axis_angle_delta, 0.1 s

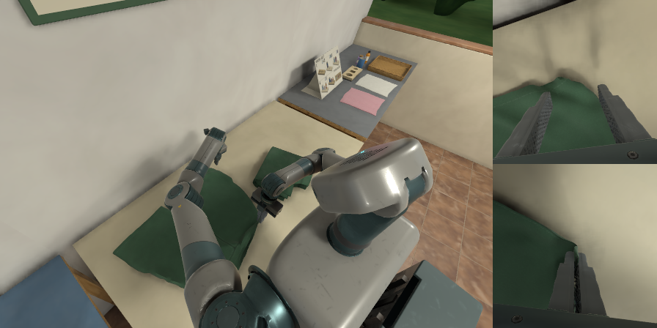R 351 -129 35, 2 8 -100, -99 -16 -4, 3. L 739 -115 58, 26 3 -96, 3 -100 -2, 65. Base. Camera 58 263 955, 48 -45 -75, -64 -77 5

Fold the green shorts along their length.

right position: 0.0 0.0 0.0; rotation: -0.64 0.74 -0.19 0.1; gripper: 0.0
left position: 0.3 -0.2 0.1; rotation: -0.08 0.05 1.00 10.5; gripper: 5.9
